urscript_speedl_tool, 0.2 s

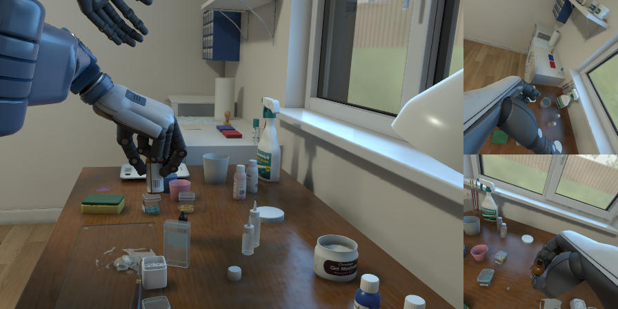R -156 230 856, 4 94 33, 99 -8 9, 25, tips 21 43 176, 34 91 178, 9 88 178, -14 61 79, -31 59 72. L -224 -88 1093, 81 58 -2, 27 -41 -87, 136, tips 21 15 175, 30 -148 177, 6 -149 178, -18 -150 173, -40 -147 146. Camera 397, 1 23 97, 100 -4 0

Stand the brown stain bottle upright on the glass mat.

speedl(in_tool([0.035, -0.162, 0.122, 0.10, 0.28, 0.26]), a=5) # right
rq_move(234) # right
set_thumb([0.000, 0.000, 0.000]) # right
set_index([0.000, 0.000, 0.000]) # right
set_middle([0.000, 0.000, 0.000]) # right
set_ring([0.000, 0.000, 0.000]) # right
set_little([0.000, 0.000, 0.000]) # right
speedl(in_tool([0.000, 0.000, 0.000, 0.00, 0.00, 0.00]), a=5) # left
rq_move(0) # left
set_thumb([0.000, 0.000, 0.000]) # left
set_index([0.000, 0.000, 0.000]) # left
set_middle([0.000, 0.000, 0.000]) # left
set_ring([0.000, 0.000, 0.000]) # left
set_little([0.000, 0.000, 0.000]) # left
